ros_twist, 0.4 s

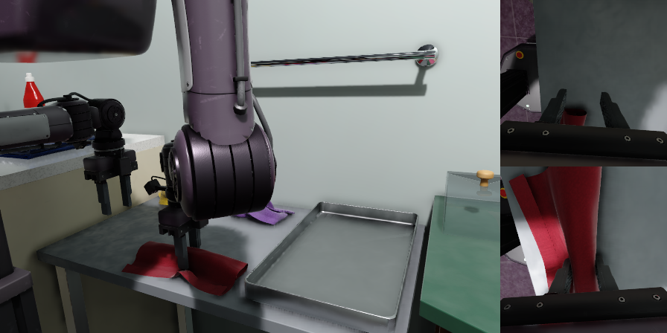R 305 4 737, 0 0 -100, 100 -1 0, 32. L 324 211 821, 0 0 -100, 100 -3 0, 50. Base. Camera -257 -432 1104, 86 44 -25, 44 -90 -4

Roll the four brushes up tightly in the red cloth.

right_twist: {linear: {x: 0.000, y: 0.001, z: 0.010}, angular: {x: 0.00, y: 0.00, z: 0.00}}
right_gripper: {position: 0.030}
left_twist: {linear: {x: 0.000, y: 0.000, z: 0.000}, angular: {x: 0.00, y: 0.00, z: 0.00}}
left_gripper: {position: 0.050}
cmd_vel: {linear: {x: 0.000, y: 0.000}, angular: {z: 0.000}}
